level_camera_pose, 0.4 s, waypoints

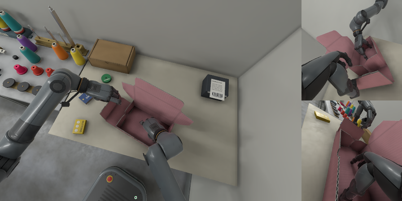R 23 680 121, -1 100 3, -52 -3 85, 66, tips 17 -12 122, 28 98 125, 6 44 75, -13 40 67. L -145 597 242, 35 93 3, -92 35 16, 26, tips 18 -18 107, 27 -76 109, 6 -44 75, -13 -40 66. Base. Camera 695, 5 92 39, 100 -5 0
R506670280499600503448497585066t500500500i500500500m500500500r500500500 L464649310535593503408535516026t500500500i500500500m500500500r500500500 B500500500

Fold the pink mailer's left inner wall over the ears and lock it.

R506673280499600503448497585052t502503500i500499500r500500499 L480641302538592503409537516026
